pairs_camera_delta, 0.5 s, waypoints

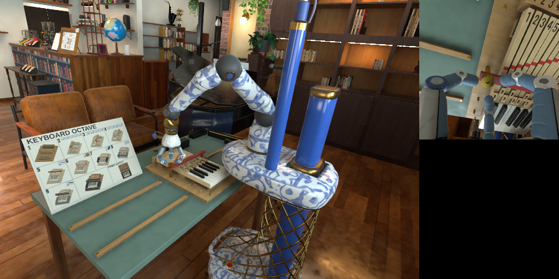R -187 107 1144, -8 92 40, 77 -20 60, 42, tips 0 -29 133, 25 15 132, -25 14 133. Base. Camera 650, 8 -92 -38

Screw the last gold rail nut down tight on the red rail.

position x=-41 y=-52 z=+75 rotation rx=+3.4 ry=-40.0 rz=-17.5 grip=+1 thumb thumb_x=+0 thumb_y=+0 thumb_z=+0 index index_x=+0 index_y=+0 index_z=+0 middle middle_x=+0 middle_y=+0 middle_z=+0 | base forward=+0 left=+0 turn_left=+0.0
